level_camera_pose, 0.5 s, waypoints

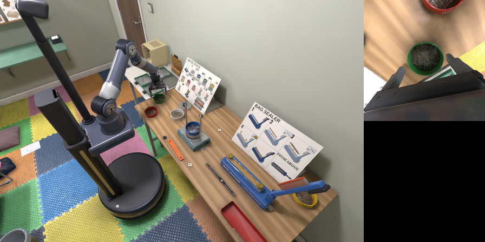R -255 986 1263, 0 100 -1, -98 0 -20, 110. Base. Camera 1051, -5 72 69, 100 6 0
R436747566500600499402500480110 B500500500

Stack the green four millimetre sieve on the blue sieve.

R436757566
